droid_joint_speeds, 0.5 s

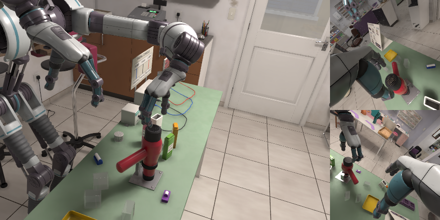R joints 34 100 14 127 88 -73 40, 556 -414 436, 0 0 -100, 100 0 0, 119, tips 21 -14 152, 30 130 154, 6 130 155. L joints 114 15 -82 78 113 -71 -46, 711 -183 289, 0 0 -100, 29 96 -1, 81, tips 22 -7 153, 30 -108 154, 6 -109 154. Torso joints 457. Camera 938 -929 740, -22 85 -48, 94 31 11

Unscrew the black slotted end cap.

[0.00, 0.00, 0.00, 0.00, 0.00, 0.00, 0.00, 0.00, 0.000, 0.000, 0.000, 0.000, 0.000, 0.000, 0.000, 0.000, 0.000, -0.12, -0.11, -0.01, -0.19, 0.10, -0.22, -0.58, 0.42, 0.001, -0.009, 0.000, 0.000, 0.009, 0.000, 0.000, 0.006, 0.000, 0.000]
